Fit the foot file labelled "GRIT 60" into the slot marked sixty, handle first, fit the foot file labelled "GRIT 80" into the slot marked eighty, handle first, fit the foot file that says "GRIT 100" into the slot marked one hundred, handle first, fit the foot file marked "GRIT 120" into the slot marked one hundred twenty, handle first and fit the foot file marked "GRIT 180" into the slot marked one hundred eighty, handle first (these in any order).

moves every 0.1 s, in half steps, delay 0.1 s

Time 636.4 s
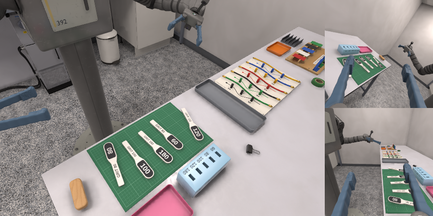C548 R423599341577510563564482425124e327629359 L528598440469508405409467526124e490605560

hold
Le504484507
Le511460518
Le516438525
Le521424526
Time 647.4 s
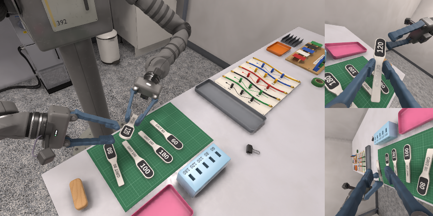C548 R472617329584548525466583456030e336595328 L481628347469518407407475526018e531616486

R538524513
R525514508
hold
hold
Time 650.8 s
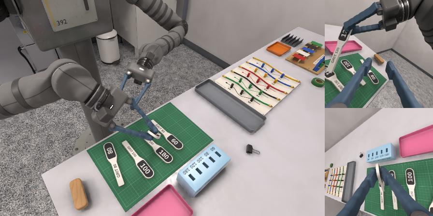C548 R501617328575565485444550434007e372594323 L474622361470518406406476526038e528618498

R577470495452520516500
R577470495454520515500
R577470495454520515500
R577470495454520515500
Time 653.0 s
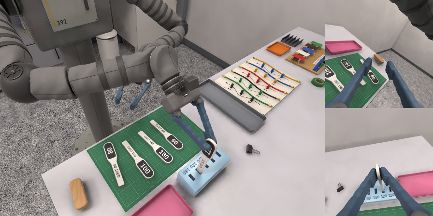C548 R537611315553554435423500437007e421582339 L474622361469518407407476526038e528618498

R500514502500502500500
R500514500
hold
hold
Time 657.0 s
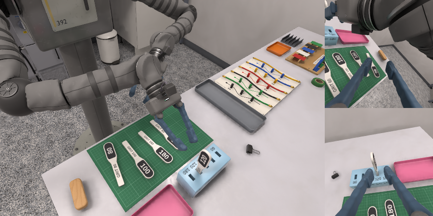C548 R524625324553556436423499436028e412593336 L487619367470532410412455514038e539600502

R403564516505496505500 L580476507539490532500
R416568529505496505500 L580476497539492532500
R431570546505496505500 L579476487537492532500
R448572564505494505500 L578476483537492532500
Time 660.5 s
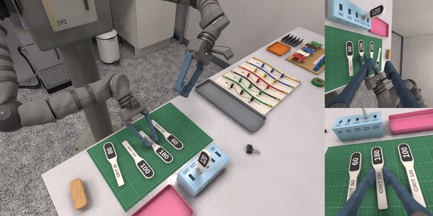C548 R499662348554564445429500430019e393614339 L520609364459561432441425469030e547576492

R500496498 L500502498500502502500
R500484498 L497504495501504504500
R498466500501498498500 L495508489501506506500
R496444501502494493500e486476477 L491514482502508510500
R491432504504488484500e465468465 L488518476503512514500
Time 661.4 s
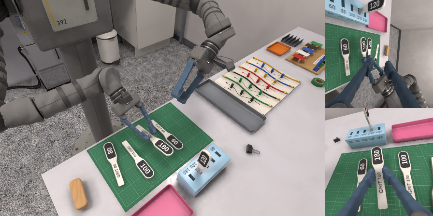C548 R497649348564560452435510425019e386609333 L518613359448558437446421472030e547580484

R476428512511468460500 L485524471505516519500
R477428514511468460500 L485524471504516517500
R476430512511468462500 L487522472504516517500
R478438512510472467500 L488518476504514516500
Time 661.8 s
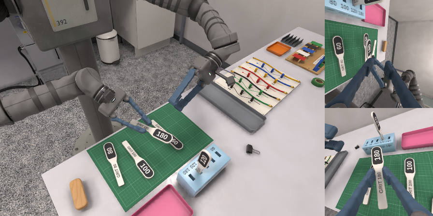C548 R493638350582547467452527417019e369603327 L516617355437553443452416474030e545585475

R482452509508476473500 L489514482503512512500e485524454
R487468507505484480500 L493510487502508508500e486522468
R493482504
hold
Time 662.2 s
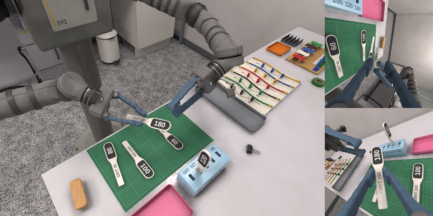C548 R490630352592534481468537413019e357600325 L514619352430549449456413476030e543588467

hold
hold
hold
L493506496
L485512489e492516492
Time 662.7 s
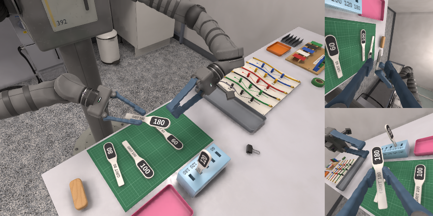C548 R490629352593532483471538413019e355600326 L514619351429549450457413476030e542589466

L472520478e485530481
L462526472
L462528470
L470522477
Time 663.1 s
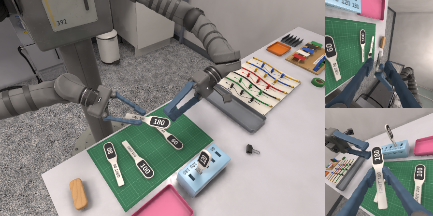C548 R490629352593532483470538413019e355600326 L510622349429549450457413476030e540593463

L480516484
hold
hold
hold
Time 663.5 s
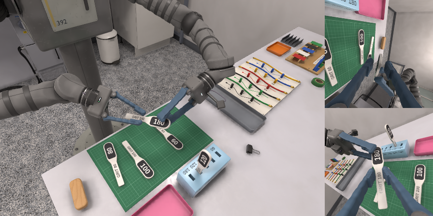C548 R490629352593532483470538413019e355600326 L506625346429549450457413476030e539595461

hold
L500500500500500500470
hold
hold
hold
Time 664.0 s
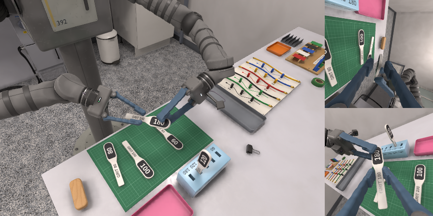C548 R490629352593532483470538413019e355600326 L506625346429549450457413476021e538595461

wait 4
R500500500500500500519
hold
hold
hold
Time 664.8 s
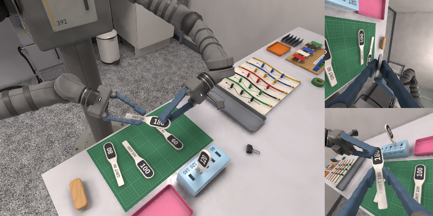C548 R490629352593532483470538413020e355600326 L506625346429549450457413476006e538595461

hold
hold
R498496499 L502502500
R495490497 L504506501
R490482494 L508508498499498494500
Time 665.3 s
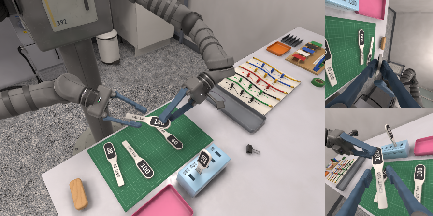C548 R490629352593532483470538413038e355600326 L506625346429549450457413476006e538595461

R485474491500500502500 L511508495499494488500
R483476488499502504500 L514502488498488476500
R484486485500506508500 L516492480496482466500
R487504483499510511500 L518482473496478460500
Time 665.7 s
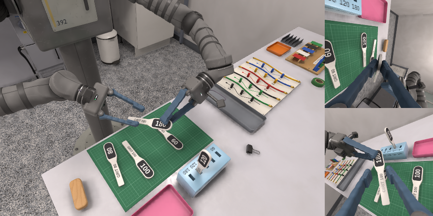C548 R488625350593533482470538413038e353597325 L508626345435554447451416475006e539595462

R494518483497514513500 L518478471495478456500
R496528483496514516500 L517476469495478454500
R496532483496516517500 L517476469495476454500
R495534481497516519500 L517474469495476454500
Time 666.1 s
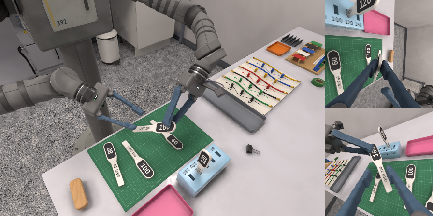C548 R486628348589539476461534414038e355596324 L511623340455566439436429470006e541589463

R496534483497516519500 L517472469495476454500
R496536483497516519500 L517472469497476453500
R496536483496516517500 L517470469496476451500
R496534483496516517500 L517470469496476451500
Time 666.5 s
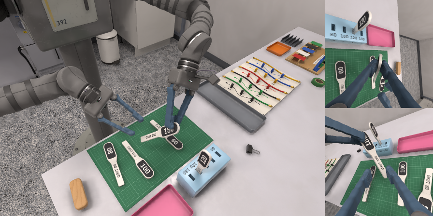C548 R486633345582547468451528417038e360597324 L513619335481572433425446463006e543582461

R496534483496516517500 L518470471494476452500
R496534483496516517500 L518470471495476454500
R495534481497516519500e538506503 L519470470495476454500
R495534481497516519500e538506505 L519470469495476454500
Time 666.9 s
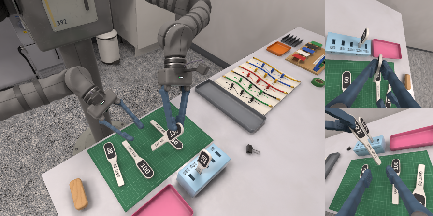C548 R485639342574553460442522421038e365599325 L516615331508572431418465454006e542576454

R496534483497516519500e538506505 L517470469494476452500
R496534483496516517500 L517470469494476452500
R496534483496516517500 L518468471494476452500
R494534483496516517500 L522474466496478458500
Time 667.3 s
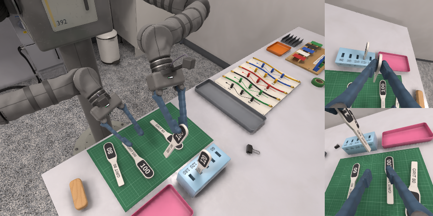C548 R485644339565560453434514426038e371600325 L519610326534565432418484444006e538573445

R494534483496516517500 L531482457497482464500
R494534483496516517500 L541494449498488474500
R496532483496516517500 L549506439
R497528486498514515500 L549514440498496492500
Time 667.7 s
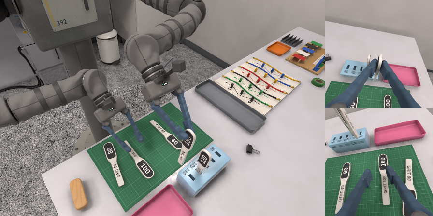C548 R484649337555564447427507432038e376602327 L524608319552556435422498437006e532572435

R498522490499510513500 L541516449
R498514492 L528512464
R499508496499504504500
hold
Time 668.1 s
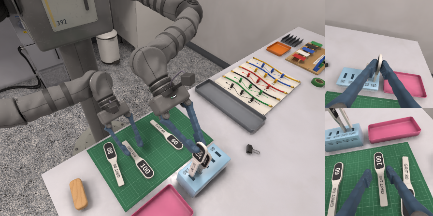C548 R483653335548567444423501436038e380604329 L530610312554554436423500436006e529573430

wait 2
L502500500
hold
R500502500 L502502500
R500506500 L500506500
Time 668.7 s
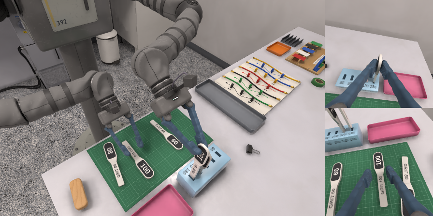C548 R483653335547567443423500437038e381605329 L530610311554554435423500436006e528573430

R500510500 L500512500
R500512500 L500514500
R500512500 L500516498
R498512500 L500516500e500500498
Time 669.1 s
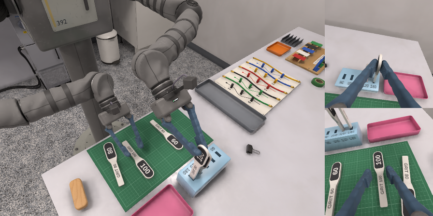C548 R483654335547567443423500437038e381605329 L531612311553554435423499436006e528574430

R498510499 L500514500
hold
R500504498
R500502500
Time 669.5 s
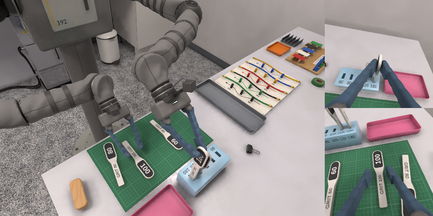C548 R483656335547567443423500437038e380606330 L531614311553554435423500436006e528574430

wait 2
R500506500 L500508500
R500514502 L498520500
R500524502499500502500 L498540500
R502530501 L498554500
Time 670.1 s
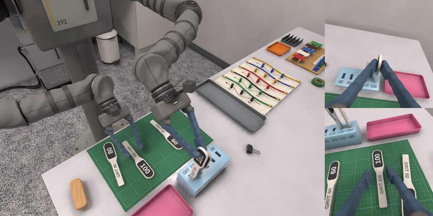C548 R483656335547567443423500437038e380606330 L531615311553554435423500436006e528575430

R502530501 L498558500
R500526500 L498554500
R500518500 L498540500
L498526500
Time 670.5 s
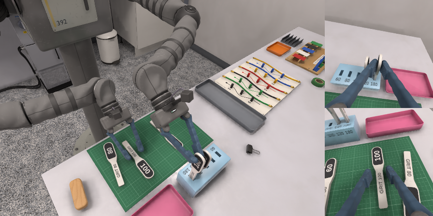C548 R483661335547567442423499437038e381608331 L530623311554554435423500436006e527579430

R500506500
L500506500
hold
hold
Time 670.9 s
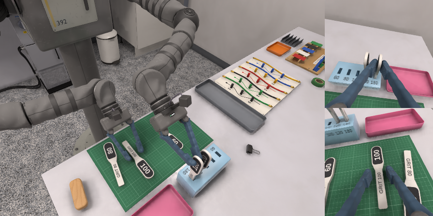C548 R483662335547567442423499437037e381608331 L530626311554554435423500436006e527581430

hold
R500506500500500500463 L500502500502500500510
L500502500502500500509
hold
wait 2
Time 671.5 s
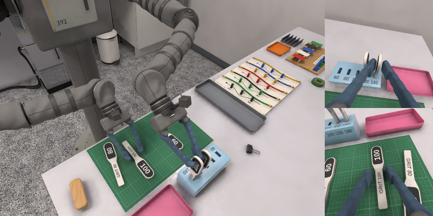C548 R483662335547567442423500436037e380608331 L530626311554554436423500436015e527581430

hold
hold
L502500500
R498502499 L500498502
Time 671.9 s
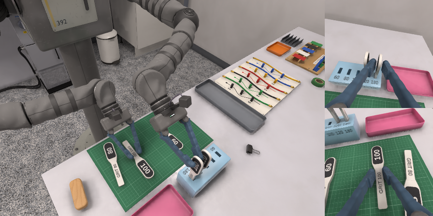C548 R483662335547567442423500437019e381608331 L530626311554555436423500436016e527581430

R498494499 L492492510
R498482500 L483484523
R501464504500496498500 L467472541499502502500
R506448509499492494500 L459466558498504509500
